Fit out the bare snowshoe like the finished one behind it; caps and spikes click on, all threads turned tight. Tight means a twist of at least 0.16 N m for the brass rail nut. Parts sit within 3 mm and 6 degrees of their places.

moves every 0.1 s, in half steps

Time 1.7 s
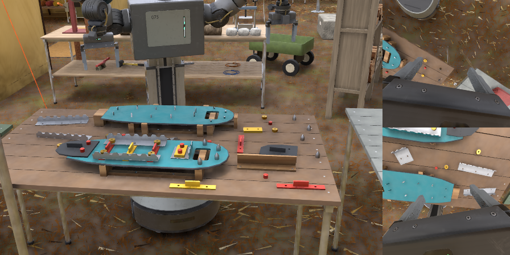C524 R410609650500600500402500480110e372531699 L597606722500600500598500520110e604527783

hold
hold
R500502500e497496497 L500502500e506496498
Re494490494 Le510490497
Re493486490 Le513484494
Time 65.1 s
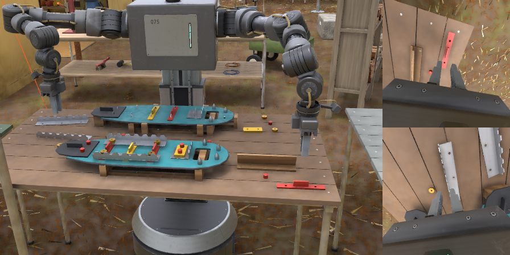C524 R362651643500600500522500598019e322565685 L581651540500600500488500401022e580568600

R500512500 L500512500
R501528502 L500526500
R499554503 L498552501
R498574501 L497572499
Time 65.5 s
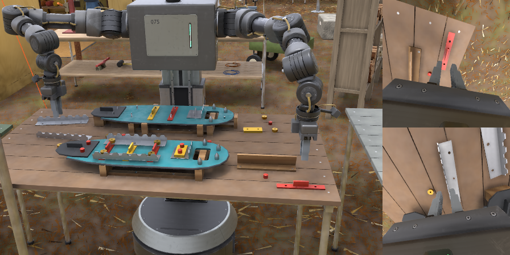C524 R362656643500600500522500598019e322567684 L581656540500600500488500401022e579572599

R498584501 L497584497
R501582502e501544483 L497582497
R501572502e500546487 L497572499
R499562503e502544493 L499560503e491530499
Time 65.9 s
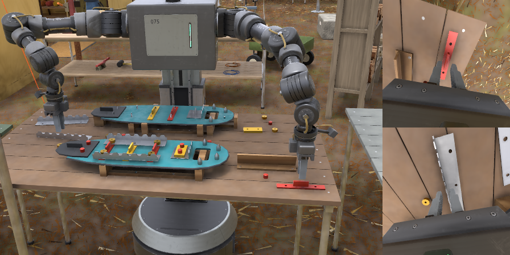C524 R362673643500600500522500598019e323575680 L581672539500600500488500401022e576582598

R498546501e501532496 L498544501e487532500
R500528500e502522499 L500528500
R502514499 L502516499
R502506499500500500481 L502506499500500500478
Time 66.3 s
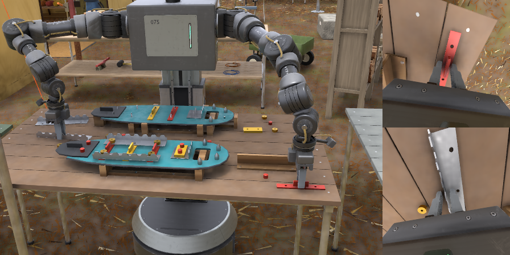C524 R362680644500600500522500598019e323580679 L581679539500600500488500401022e574588598

hold
hold
hold
L500500500
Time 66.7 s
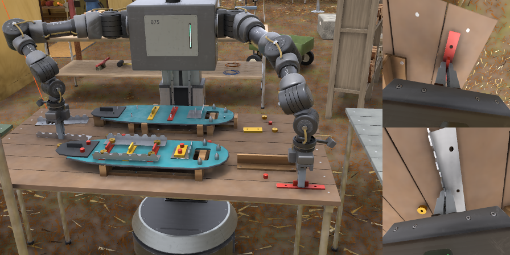C524 R362680644500600500522500598002e323580679 L581679539500600500488500401005e573588597

hold
R500496500 L500498500
R500484500 L500486500
R500466500 L500468500
R500434500 L501436502
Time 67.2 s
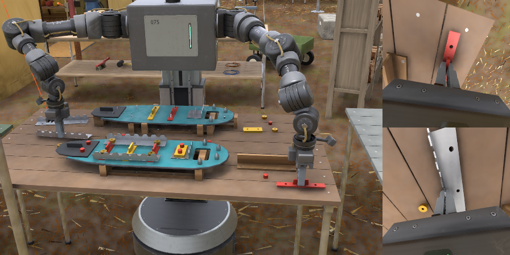C524 R362677643500600500522500598002e323579680 L581676539500600500488500401005e574586598

R503406501500504500500 L497408505500502500500
R506388492500518500500 L480388510500506500500
R514390483500538500500e506448492 L458390520500512500500
R521420468500560500500e512446465 L424420531500522500500e524428517
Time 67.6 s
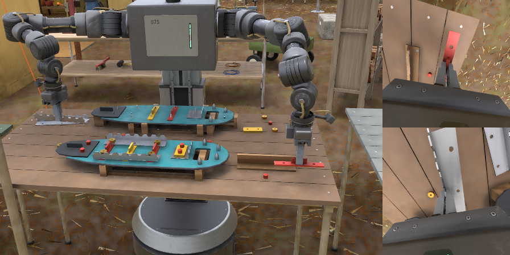C524 R363657642501600499533500594002e322572683 L577656541500600500484500401005e581571600

R527452458503578501500e520446445 L394458542500530500500e514444510
R529482453502588499500e524458438 L378490551502534499500e499468504
R531494452500588500500e525470440 L373498551503534501500e484482495
R532500454500590500500e524482442 L372500551503534501500
